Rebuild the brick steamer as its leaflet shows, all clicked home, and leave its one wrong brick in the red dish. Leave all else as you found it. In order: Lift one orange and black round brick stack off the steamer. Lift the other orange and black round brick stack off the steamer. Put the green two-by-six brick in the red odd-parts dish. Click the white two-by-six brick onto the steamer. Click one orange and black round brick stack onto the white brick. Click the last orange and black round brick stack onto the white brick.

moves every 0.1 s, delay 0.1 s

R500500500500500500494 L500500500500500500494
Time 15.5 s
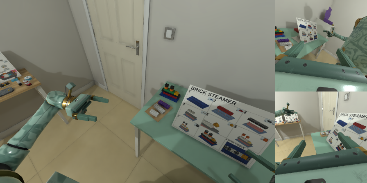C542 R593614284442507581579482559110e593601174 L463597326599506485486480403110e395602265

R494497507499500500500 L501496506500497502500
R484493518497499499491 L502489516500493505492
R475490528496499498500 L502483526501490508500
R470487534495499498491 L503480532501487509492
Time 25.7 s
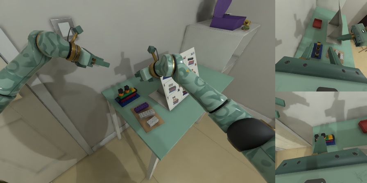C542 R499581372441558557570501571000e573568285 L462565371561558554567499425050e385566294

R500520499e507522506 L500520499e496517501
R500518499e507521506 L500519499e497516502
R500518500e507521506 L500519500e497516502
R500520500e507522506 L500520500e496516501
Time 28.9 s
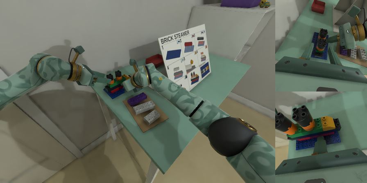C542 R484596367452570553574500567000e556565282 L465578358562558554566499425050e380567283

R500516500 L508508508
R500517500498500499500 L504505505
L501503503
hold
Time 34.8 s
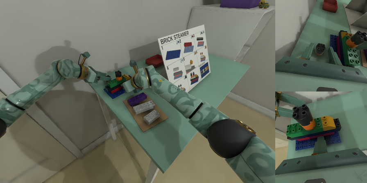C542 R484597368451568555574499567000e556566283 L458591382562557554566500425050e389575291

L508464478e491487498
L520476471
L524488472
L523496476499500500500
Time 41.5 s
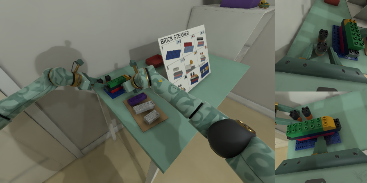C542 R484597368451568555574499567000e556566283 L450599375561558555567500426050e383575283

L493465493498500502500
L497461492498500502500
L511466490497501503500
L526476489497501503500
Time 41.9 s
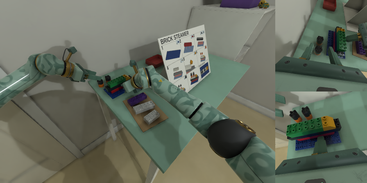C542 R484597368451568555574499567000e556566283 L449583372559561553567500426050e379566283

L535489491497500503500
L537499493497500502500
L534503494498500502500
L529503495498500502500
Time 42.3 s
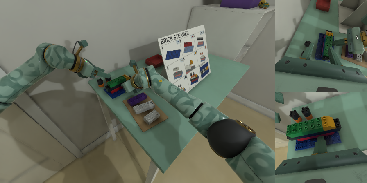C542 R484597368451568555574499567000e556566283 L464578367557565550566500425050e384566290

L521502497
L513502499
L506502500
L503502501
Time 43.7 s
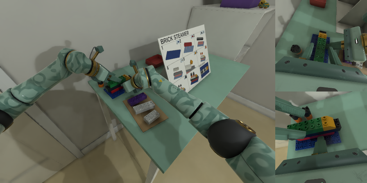C542 R484597368451568555574499567000e557566283 L475585368555568548566500425050e393571297

L500508502
L500505502
hold
hold
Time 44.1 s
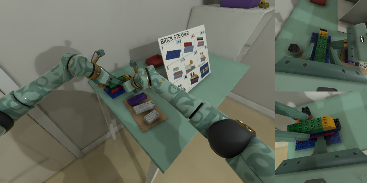C542 R484597368451568555574499567000e556566283 L475588368555568548566500425050e393573296

L500501501500500500460
L500501501500500500460
L499502502500500500469
hold
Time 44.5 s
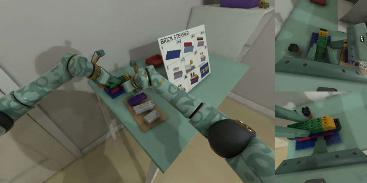C542 R484597368451568555574499567000e556566283 L475588368555568549566500425031e393573296

hold
hold
L500501502497500497500
L499500502494500495500
L500500502493500494500
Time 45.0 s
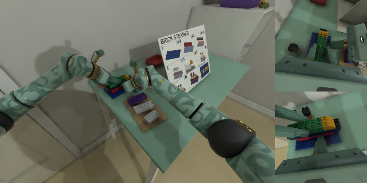C542 R484597368451568555574499567000e556566283 L475588368557568547566497425031e393573296

L500500502492499493500
L499500502491499493500
L499500502492499493500
L499500502492499493500
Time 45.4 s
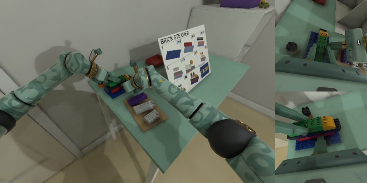C542 R484597368451568555574499567000e557566283 L475588368563567540565483426031e393573296

L499500502493500494500
L499499502494500495500
L499498503494499495500
L498494503
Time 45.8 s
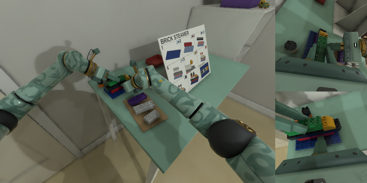C542 R484597368451568555574499567000e557566283 L475587369569564533563470428031e394574296

L497490504
L497489505
L497491505
L498494504
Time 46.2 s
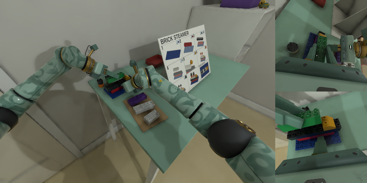C542 R484597368451568555574499567000e556566283 L474583370570564533563468429031e395573298

hold
L499501502
hold
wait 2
R500508500
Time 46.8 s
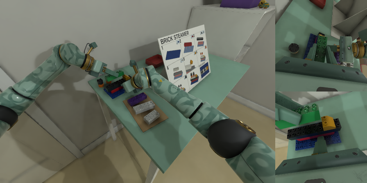C542 R484597368451568555574499567000e556566283 L473581370570564533563468429031e394572298

R500498500 L501501504
R501486499 L509499515502497502500
R503473496 L518497528504493505500
R510464488 L524497538505490506500
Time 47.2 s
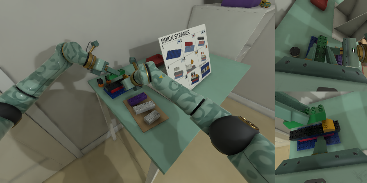C542 R484592367452570553574500567000e557563283 L476581374567565535565470431031e397571299

R518461481 L526497545507488507500
R527470472 L528496548508487508500
R534484465 L528495548508486508500
R538493462e551509485 L529496548508487508500
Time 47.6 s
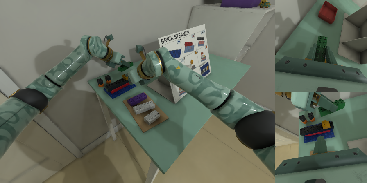C542 R494579358453570554574499567000e570558283 L487580394553568551579484441031e413568311

R538495461 L528496545507488507500e551480518
R538495461 L523496538506489506500e543476513
R538495460 L516495528506491505500e533477508
R538496460 L508497515e518487503
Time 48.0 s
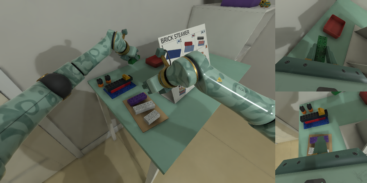C542 R510576341452570554574499567000e591560276 L498578412536567564588497453031e434558319

R538496461
R537496461
R537496462
R531497467
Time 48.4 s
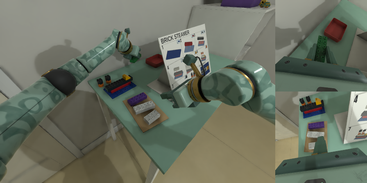C542 R527574325452570554574499567000e610561263 L499578415534566567590499456031e439555320

R523498475
R512499486
hold
hold
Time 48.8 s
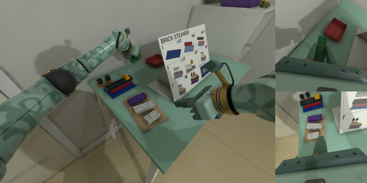C542 R535573316452570553574500567000e619561252 L499578415534566567590499455031e439555320

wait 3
L500499499
L500498498
hold
hold
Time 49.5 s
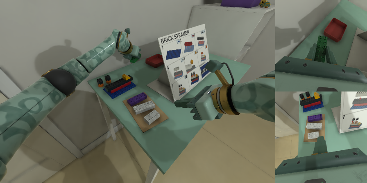C542 R535573316452570553574500567000e619560252 L499578414534566567590499455031e439555320

hold
B501502498
B502507493
B505514487
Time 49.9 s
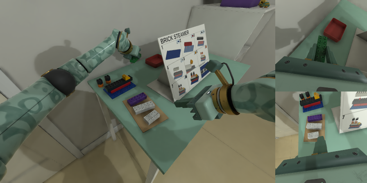C542 R535573316452570553574500567000e619561252 L499577414534566567590499455031e438555320

B508521480
B510528473
B513534467
B515538463
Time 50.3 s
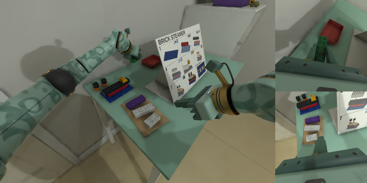C542 R535573316452570553574500567000e620561253 L499577414534566567590499455031e438555318

L500500500 B516541460
B517543457
B517544456
B517544457
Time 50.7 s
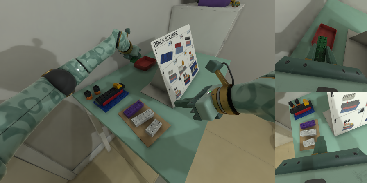C542 R535573316452570553574500567000e620561253 L499577414534566567590499455031e438555318

B516543459
B515539462
B513535466
B511530472
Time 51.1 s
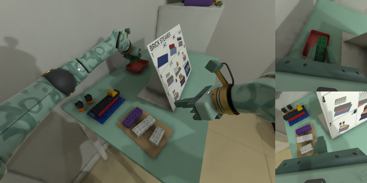C542 R535573316452570553574500567000e620561253 L499577414534566567590499455031e439555318

R500499499 B509523478
B506516484
B503509491
hold
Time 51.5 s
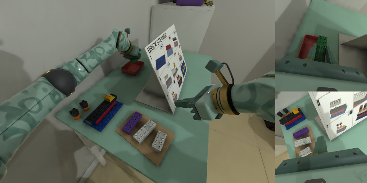C542 R535573316452570553574500567000e620560252 L499578414534566567590499455031e438555319

hold
hold
hold
L493509506e498499500
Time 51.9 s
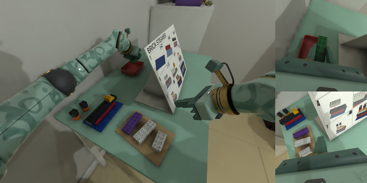C542 R535573316452570553574500567000e619561252 L499578414534566567590499455031e438555320

L486519511500499500500e499501500
L486527512
L490531508500499500500
L495530504
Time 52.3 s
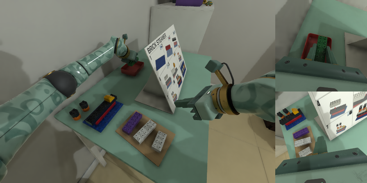C542 R536573316452570553574500567000e619561252 L494587418533567567590499456031e439556320

L498525501
L499518500
L500512499
L500506499
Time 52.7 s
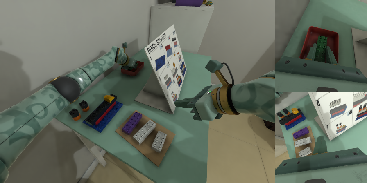C542 R536573316452570553574500567000e619561252 L494597419533567567590499457031e440561319

L500502499500500500517
hold
hold
hold
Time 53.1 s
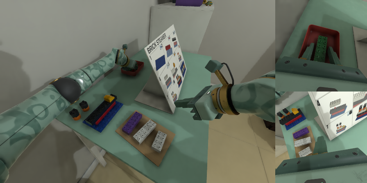C542 R536573316452570553574500567000e619561252 L494599419533567567590499457048e441562319

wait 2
L499484499
L501468499
L507458495
L514458490
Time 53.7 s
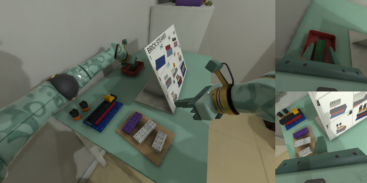C542 R536573316452570553574500567000e619561252 L494590419533567567590499457048e440559319

L518467488
L518479489
L512490493
hold
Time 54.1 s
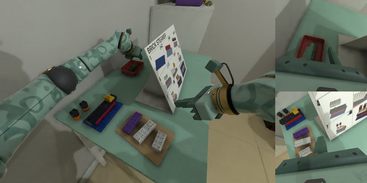C542 R536573316452570553574500567000e619561252 L501578415533567567590499457048e440553320

hold
hold
hold
B499495505
B496486515
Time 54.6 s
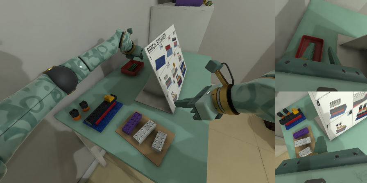C542 R536573316452570553574500567000e619561252 L502578414533567567590499457048e441553321

B493475526
L501497498 B491466535
B490458544
B489452550
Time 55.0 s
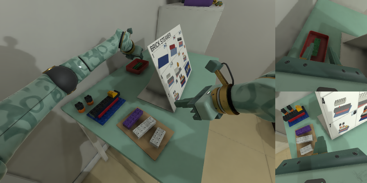C542 R536573316452570553574500567000e619561251 L502578414533567567590499457048e441553323

B487446555
B486443559
B487442561
B487443559
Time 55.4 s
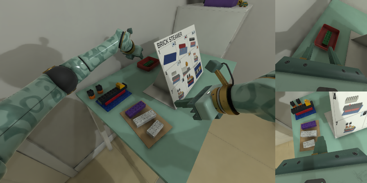C542 R535573316452570553574500567000e618561251 L502577415533567567590499457048e441553324

B487445556
B488450551
B490457544
B491466536
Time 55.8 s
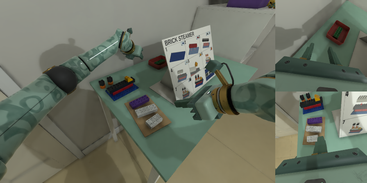C542 R535573316452570553574500567000e618561252 L502577414533567567590499457048e441553323

B493475527
B496485516
hold
hold
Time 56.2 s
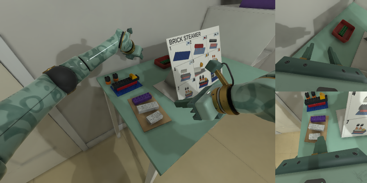C542 R535573316452570553574500567000e619561252 L502577414533567567590499457048e440553321

hold
hold
hold
hold
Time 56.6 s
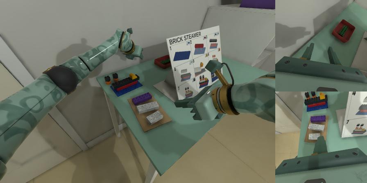C542 R535573316452570553574500567000e619561252 L502578414533567567590499457048e440553321

L495499484500504500500
L490498467501508500500
L485498456501510499500
L484498450500512499500
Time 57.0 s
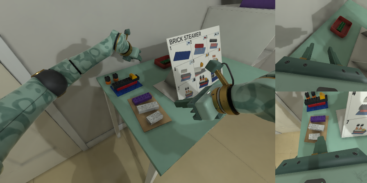C542 R536573316452570553574500567000e619561252 L500577408536566566588500452048e431555319

L484499447500513500500
L486500446500513500500
L491501445500514499500
L496502444500515499500
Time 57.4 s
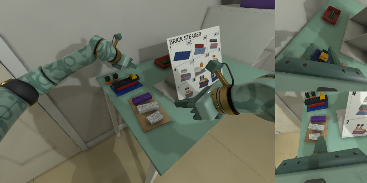C542 R536573316452570553574500567000e619561252 L493576383550565558576499435048e410559312

L503505444500516500500
L511508445500516500500
L519510447500516499500
L525512450500516499500
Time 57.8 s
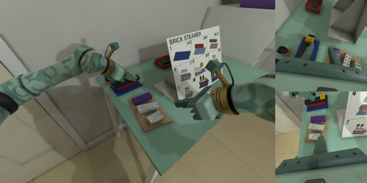C542 R536573316452570553574500567000e619561252 L496579359562563546560500420048e398561305

L530513453500515499500
L531513457500514499503
L527510464501513499500
L522508470501510500500
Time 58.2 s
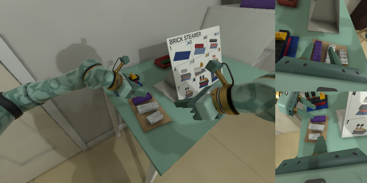C542 R536573316452570553574500567000e619561252 L508584340571562532541500409051e400566304

L516506478500507500500
L510504485500505500500
L505502492500503500500
hold
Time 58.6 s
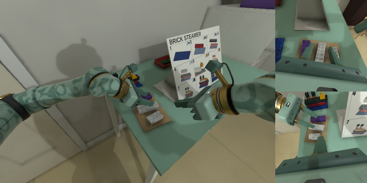C542 R536573316452570553574500567000e619561252 L514587332574562526532501405051e404569306

hold
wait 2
L501509498499501500500
L502518497
L502518498
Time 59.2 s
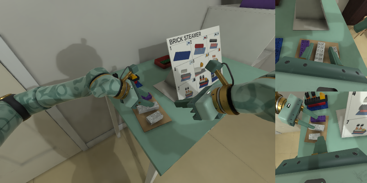C542 R536573316452570553574500567000e619561252 L515588332575562525531500405051e404570305

L501515499
L500512499
L499510499
L499506500
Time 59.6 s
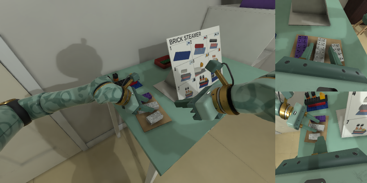C542 R536573316452570553574500567000e619561252 L515595331575562524531499405051e404573304

L500502500
hold
hold
L500500499499500500460
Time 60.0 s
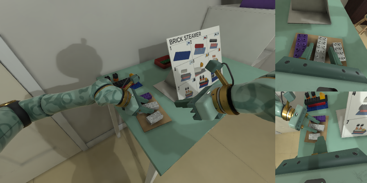C542 R536573316452570553574500567000e619561252 L515597331575562524531500405051e404574303

L500499499499500500460
L500499500500500500464
hold
hold
hold
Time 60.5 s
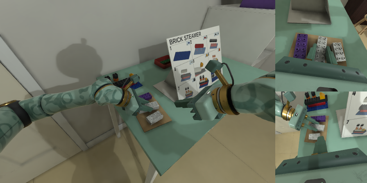C542 R536573316452570553574500567000e619561252 L515597331575562524531499405031e404574303

R489502512500501500500 L499485499
R478505526500502500500 L498471501501498500500e499484507
R470507535500503500500 L489468511501497500500
R467507540500503500500 L479472520501496500500
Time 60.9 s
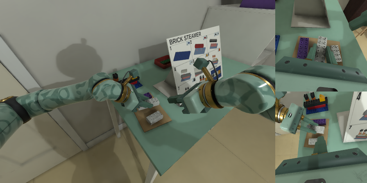C542 R531574322453570553575500566000e615561258 L515591331574562525533499405031e404571305

R465507542501503500500 L470480528501495500500
R465507542501503500500 L465488532502494500500
R466508541501504500500 L463491533501493500500
R467507540501504500500 L463492533501493500500
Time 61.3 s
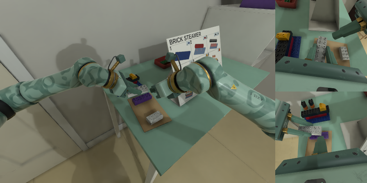C542 R514579342456571555578500562000e598562272 L501582345572562532540501409031e396564302

R470506535501503500500 L464492533500492500500
R475505529501502500500 L465493531500492500500
R482503522501502500500 L469495527500493500500
R488502515 L474497523499493500500
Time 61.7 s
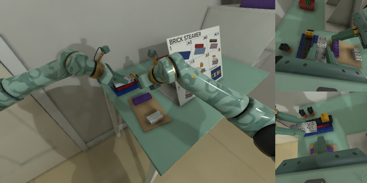C542 R502582357458571557581500559000e581561280 L485580359568562540550501414031e389560298

R494500508501501500500 L481498517499494500500
R498499502 L487498512500496500500
R499499500 L492499506500498500500
L497499502500499500500
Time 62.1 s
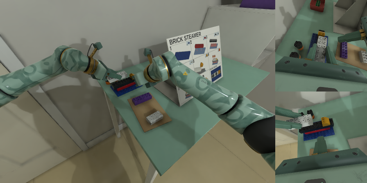C542 R500582360459570558581500558000e576560281 L478579366565562544557500418031e387559296

hold
hold
L500500499
hold
hold
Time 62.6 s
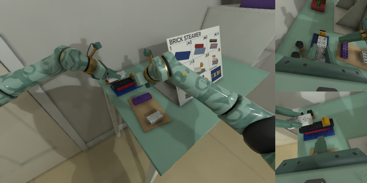C542 R500582360459570558581500558000e575560281 L477579366564562545557500418031e387558296

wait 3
R500499499
hold
hold
R494510508
R488522516
R485527519
R487525518
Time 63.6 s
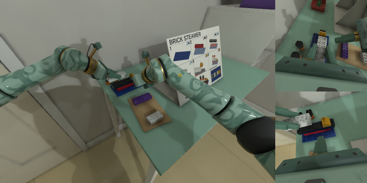C542 R497587363459570558581500558000e571562282 L477579366564562545557500418031e387558296

R490521513
R494516508
R497512503e494502501
R500511500e500500501
